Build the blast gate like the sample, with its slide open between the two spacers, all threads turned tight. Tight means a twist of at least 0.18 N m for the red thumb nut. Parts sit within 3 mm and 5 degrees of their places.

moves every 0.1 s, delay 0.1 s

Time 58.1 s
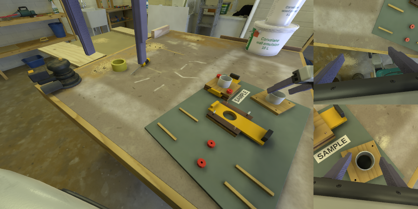C543 R638585361504585553600500492081e614526253 L475528321500600500594500466128e410478288

R500518500
R500515500
R500509500
R500502500
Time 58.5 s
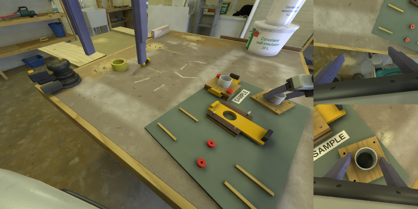C543 R638593361504585553600500492081e614529253 L475528321500600500594500466128e410478288

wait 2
R500500500500500500460
R500500500500500500460
R500500500500500500460
hold
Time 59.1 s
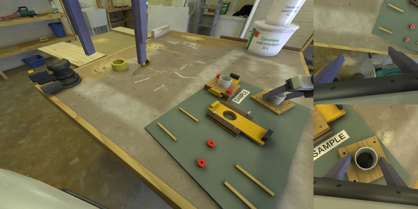C543 R638593361504585553600500492073e614529253 L475528321500600500594500466128e410478288

R500500500500500500460
R500500500500500500490
R500498500500500500490
R500489500500500500490
R499476500
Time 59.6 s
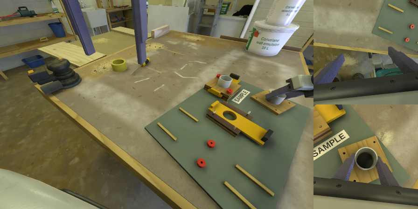C543 R638593361504585553600500492058e614529253 L475528321500600500594500466128e410478288

R496464497
R490461493500499500500
R476473485500497500500e511477478
R462488477500496500500
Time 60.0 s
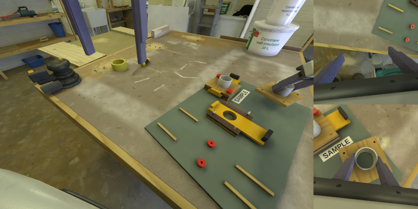C543 R635578359504585553600499493058e615522251 L475528321500600500594500466128e410478288

R453497471500495501500
R447498468500494501500
R444499466500494501500
R443499465499493501500
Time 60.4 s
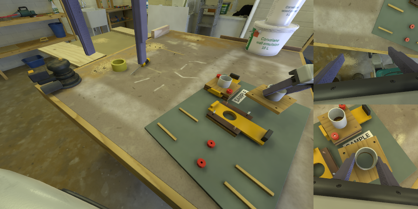C543 R614576346500584554600499501058e622515237 L475528321500600500594500466128e410478288

R443499466499493500500
R444499466499494500500e501490488
R447499468499494501500e500490491
R452499471499494501500e499492494
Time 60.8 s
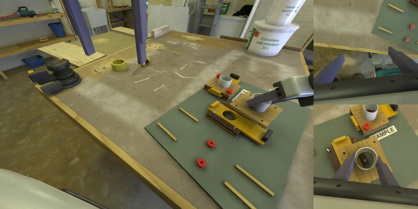C543 R589576331496585553600499510058e624512228 L475528321500600500594500466128e410478288

R465503480
R482509490500498500500
R494509497
hold
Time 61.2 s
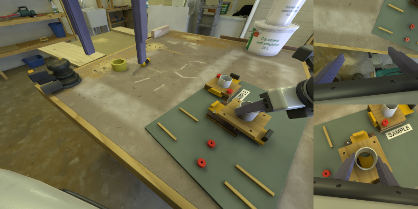C543 R577578324493585553599499515058e624509227 L475528321500600500594500466128e410478288

hold
hold
R499501507
R498502514
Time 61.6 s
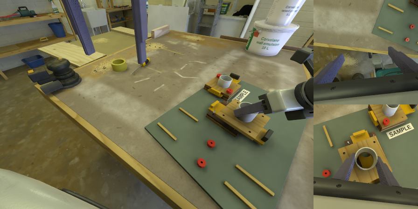C543 R577578324493585553599499515058e624510227 L475528322500600500594500466128e410478288

R497502518
R497502518
R497501517
R498501515
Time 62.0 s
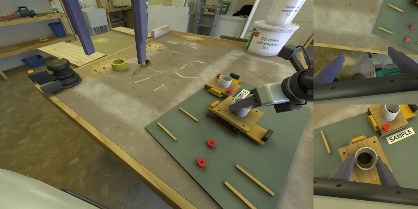C543 R576579331493585552599499515058e622510233 L475528321500600500594500466128e410478288

R499503510
R499505505500500501500
R500506501
R500505500
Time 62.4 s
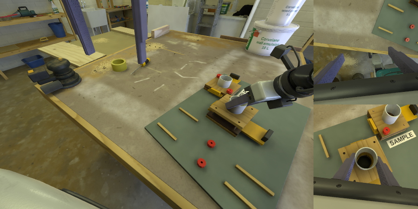C543 R575581335492585552599500515058e620510237 L475528321500600500594500466128e410478288

R500503500
hold
hold
hold
R500505500
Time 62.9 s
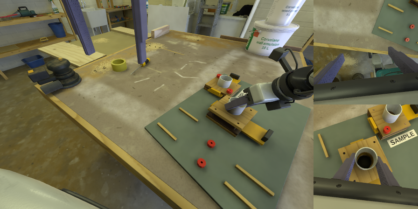C543 R575582335492585552599500515058e620511238 L475528321500600500594500466128e410478288

R500510500
R500513499
R500512499e499500502
Re499499502
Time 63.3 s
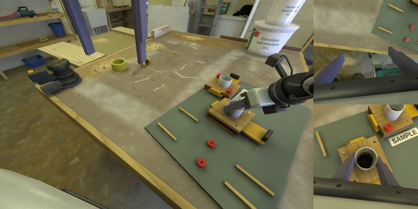C543 R575587335492585552599500515058e620513238 L475528321500600500594500466128e410478288

R500501500
hold
hold
R500501500500500500516
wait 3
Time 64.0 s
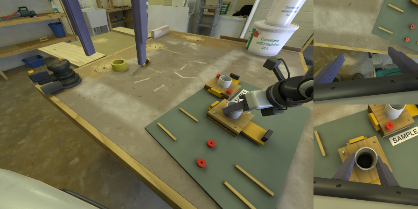C543 R575588335492585553599500515058e620513239 L475529322500600500594500466128e410479288

hold
hold
R500497500
R500487500
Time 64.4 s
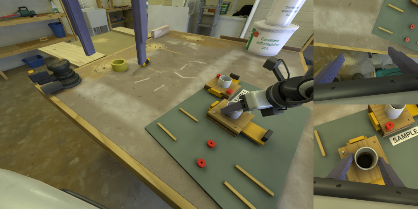C543 R575588335492585552599500515074e620513239 L475529321500600500594500466128e410479288

R499476499500499499500
R496473496498493495500
R492477491496485491500
R487488487495477487500
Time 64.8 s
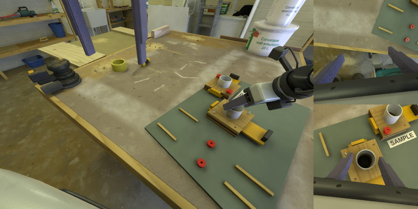C543 R575581335493585552599498517074e620510238 L475529322500600500594500466128e410479288

R484497484494470483500
R483501481493467482500e490490509
R483501481492466484500e489491510
R483501481492465485500e490494511
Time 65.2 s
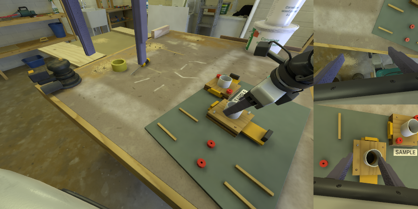C543 R568577328494591541579479558074e616505240 L475528322500600500594500466128e410478288

R482502481492464486500e490496512
R482502481492464488500e490497512
R483501481492464489500e490498512
R483500481491464490500e490498513
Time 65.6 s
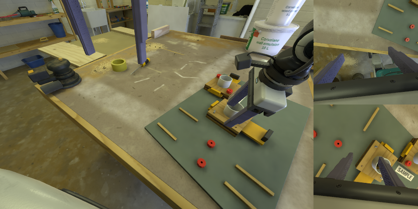C543 R560577319496596527532476592074e612503245 L475528321500600500594500466128e410478288

R482501481491463492500e489499513
R482501481491463493500
R483501481491463494500
R485502483492467496500
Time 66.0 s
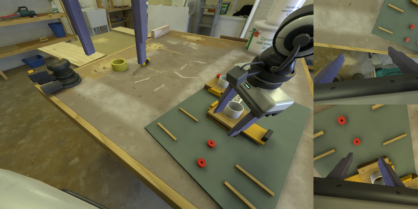C543 R552577311498599512476488596074e607503251 L475528322500600500594500466128e410478288

R488505486493472498500
R492509491495481499500
R495512495497490500500
R498515497499496500500
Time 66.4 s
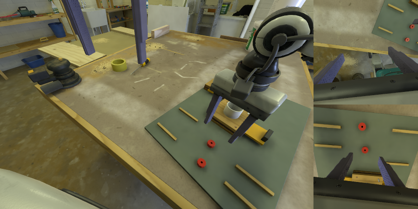C543 R547579305500600501438499579074e604505256 L475528321500600500594500466128e410478288

R499518499499498500500
R500519500
R500518500e499504503
R500511500
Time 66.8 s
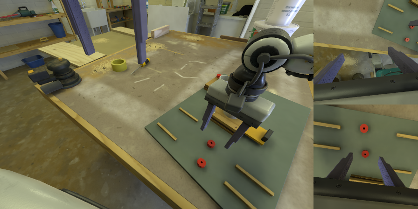C543 R546587304500600499435500576074e604509258 L475528321500600500594500466128e410478288

hold
hold
hold
R501509499501498500469
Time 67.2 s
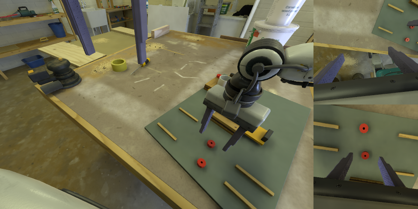C543 R546590304500600499435500576074e604509258 L475528321500600500594500466128e410478288

R501518499501496500500
R501521499
R500517500
R500510500
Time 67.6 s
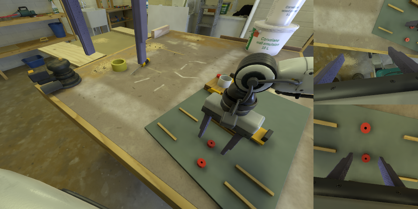C543 R547597304500600500432500573068e605512259 L475528321500600500594500466128e410478288

hold
R500500500
R500500500
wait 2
R500500500500500500460
R500500500500500500460
R500500500500500500460
hold
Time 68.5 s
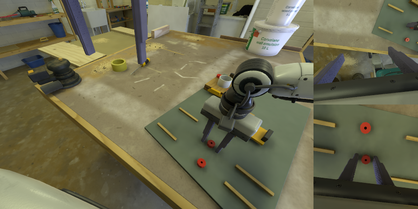C543 R547599304500600500432500573043e605513259 L475528321500600500594500466128e410478288

R500500500500500500463
hold
R500494500
R500483500
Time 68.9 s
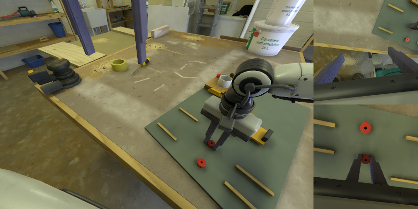C543 R547599304500600500432500573023e605513259 L475528321500600500594500466128e410478288

R500469501
R501458502
R504458511499497499500
R509469526499492499500e490490504
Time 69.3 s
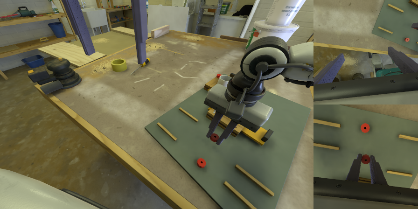C543 R547586304500600501432499573023e605508257 L475528321500600500594500466128e410478288

R515483541500488500500e487499511
R520493553500486500500e483508518
R521499555501486500500e479513523
R519502551501487500500e477512521
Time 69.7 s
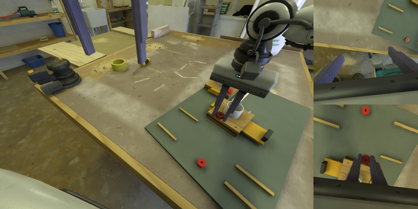C543 R553577321500600499421500562023e599508262 L475528322500600500594500466128e410478288

R514506539502489499500e480511517
R508510522502494499500
R504513510501497499500
R502515503
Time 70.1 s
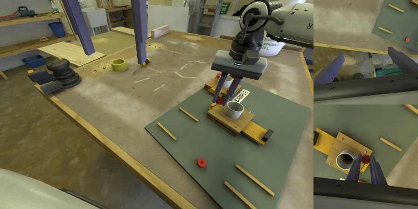C543 R559578336500600499413500549023e591513269 L475528321500600500594500466128e410478288

R500513501
hold
hold
hold
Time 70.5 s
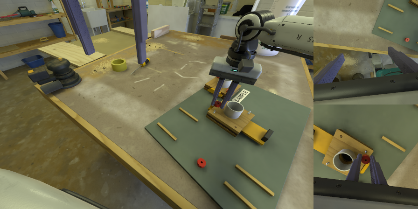C543 R559584338500600500412500548023e591515270 L475528321500600500594500466128e410478288

R497503495
R495506491
R497507493
R499506497
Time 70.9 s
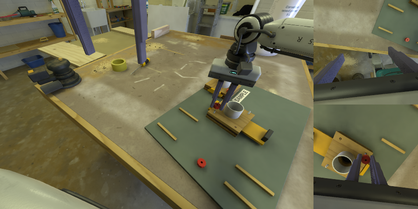C543 R558585336500600500412500548023e592515269 L475528321500600500594500466128e410478288

R499506499
R500506500
hold
R500501500
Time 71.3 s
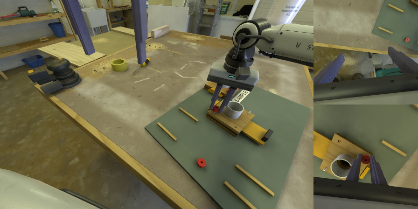C543 R558587335500600500412500548023e593516269 L475528321500600500594500466128e410478288

hold
hold
R500502500
R500504500
R500504500
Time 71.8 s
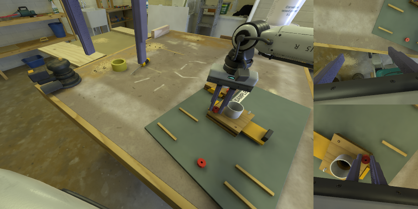C543 R558588335500600500412500548023e593516269 L475528321500600500594500466128e410478288

R500504500500502500500
R500503500500513500500
R500502500500526500500
R500502500500541500500
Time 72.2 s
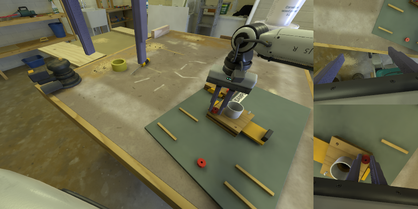C543 R558589335500600500416500555023e593517269 L475528322500600500594500466128e410478288

R500502500500552500500
R500502500500558500500e497491499
R500502500500559500500
R500502500500559500500
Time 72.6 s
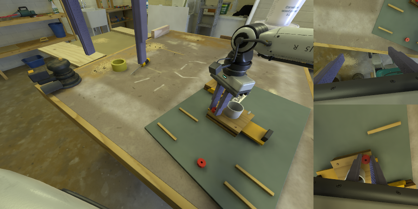C543 R558589335500600500484500599023e592515269 L475528321500600500594500466128e410478288

R500502500500559500500
R500502500500559500500
R500502500500559500500
R500502500500559500500e495490499
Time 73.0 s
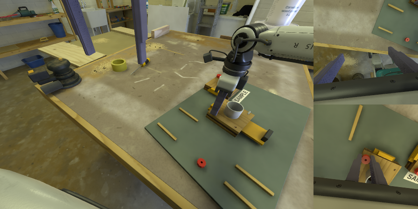C543 R558589335500600500567500575023e591512269 L475528322500600500594500466128e410478289

R500502500500559500500
R500502500500559500500
R500502500500559500500
R500502499500559500500
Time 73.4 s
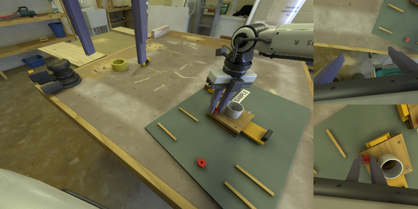C543 R558590335500600500600500495023e589508268 L475528322500600500594500466128e410478288

R500502499500559500500
R500502499500559500500e493490499
R500502499500559500500
R500502499500559500500e497497500
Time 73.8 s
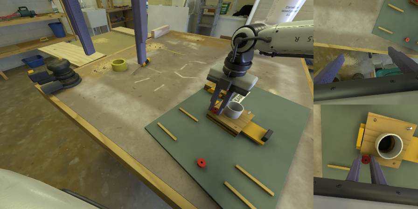C543 R558590335500600500559500420023e587505268 L475528321500600500594500466128e410478288

R500502499500559500500
R500502499500559501500e502501500
R500502500500555500500
R500502500500534500500
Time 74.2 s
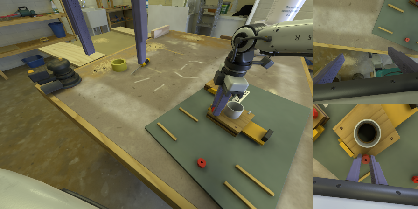C543 R558589335500600500486500401023e586503268 L475528321500600500594500466128e410478288

R500502500500512500500
hold
hold
R500502500500500500510
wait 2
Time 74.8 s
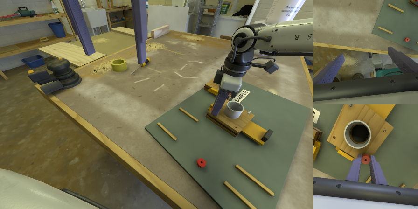C543 R558590335500600500456500410023e585503268 L475528322500600500594500466128e410478288

hold
R500501500500499500500
hold
R500499500500497500500
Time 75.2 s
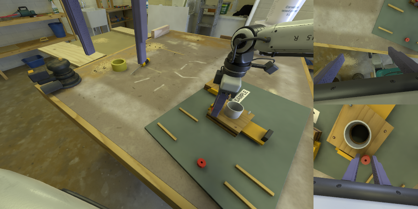C543 R558590335500600500457500410033e585503268 L475528321500600500594500466128e410478288

R500500500500483500500
R500500500500467500500
R500499500500454500500
R500499500500445500500
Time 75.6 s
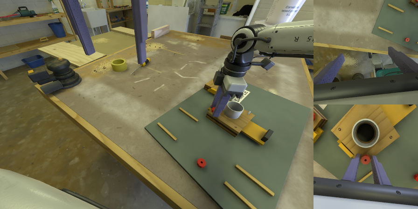C543 R558590335500600500490500400033e586504268 L475528321500600500594500466128e410478288

R500500500500442500500
R500500500500441500500
R500500500500441500500
R501499500500441500500
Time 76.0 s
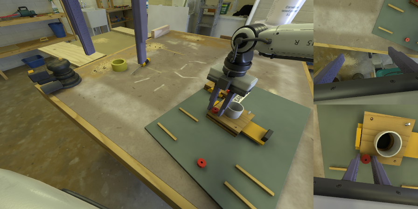C543 R558590335500600500570500429033e589508268 L475528321500600500594500466128e410478288

R500500500500441500500e503505500
R500500500500441500500
R499500500500441500500
R500499500500441500500
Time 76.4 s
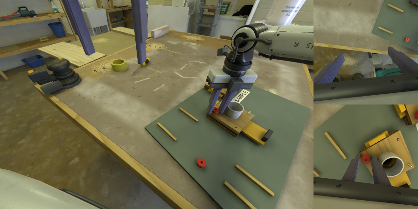C543 R558589335500600500600500510033e591511269 L475528322500600500594500466128e410478288

R500499500500441500500
R500500500500441500500
R500500500500441500500
R500501500500441500500e502504500
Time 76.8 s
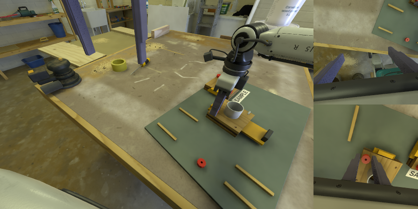C543 R558589335500600500555500584033e593515269 L475528321500600500594500466128e410478288

R500501500500441500500
R500500500500441500500
R500500500500441500500
R500500500500441500500
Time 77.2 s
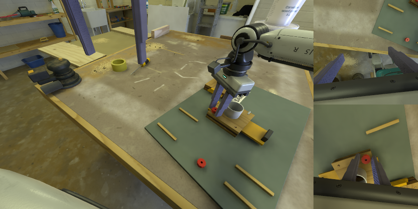C543 R558589335500600500469500595033e594517269 L475528321500600500594500466128e410478288

R500500500500441500500
R500500500500441500500e500502501
R501500500500441499500
R500499500500445499500
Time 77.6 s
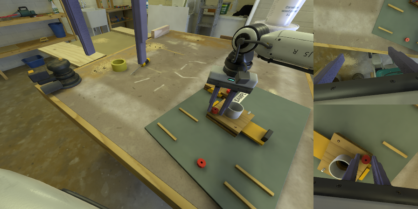C543 R558589335500600500407500535033e594520269 L475528321500600500594500466128e410479288

R500500500500466500500
R500500500500488500500
hold
hold
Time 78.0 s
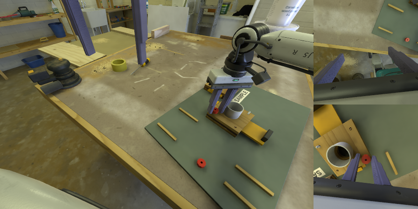C543 R558589335500600500400500494033e595521269 L475528321500600500594500466128e410479288

R500500500500500500467
hold
hold
hold
hold
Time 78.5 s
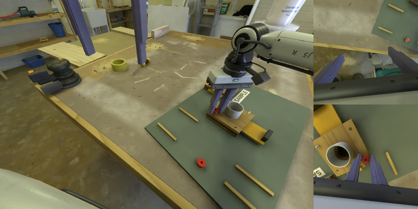C543 R558589335500600500400500494025e595521269 L475528322500600500594500466128e410479288

hold
R500500500500503500500
R500500500500517500500
R500500500500533500500
R500500500500546500500
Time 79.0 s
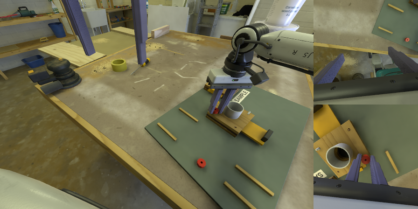C543 R558589335500600500400500499025e595521269 L475528321500600500594500466128e410479288

R500500500500555500500
R500500500500559500500e498493499
R501500500500559500500
R501500500500559500500
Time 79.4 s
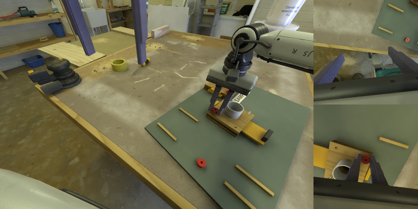C543 R558589335500600500433500574025e594519269 L475528322500600500594500466128e410478288

R501500500500559500500
R501500500500559500500
R501500500500559500500e498492499
R501500500500559500500
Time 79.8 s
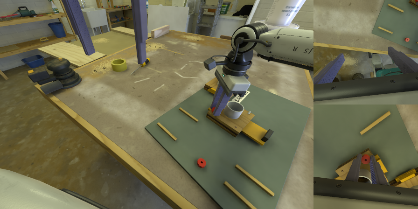C543 R558589335500600500515500599025e593517269 L475528321500600500594500466128e410478288

R501500499500559500500
R500500500500559500500
R500501500500559500500
R500500500500560500500e496491499
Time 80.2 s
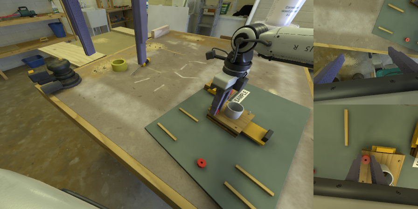C543 R558590335500600500586500550025e592514269 L475529322500600500594500466128e410479288

R500501500500559500500
R500501500500559500500
R500501500500559500500
R499501500500559500500
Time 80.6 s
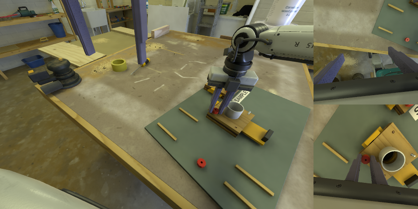C543 R558589335500600500593500464025e591511269 L475528322500600500594500466128e410479288

R499501500500559500500e494490499
R499501500500559500500
R499501500500559500500
R499501500500559500500
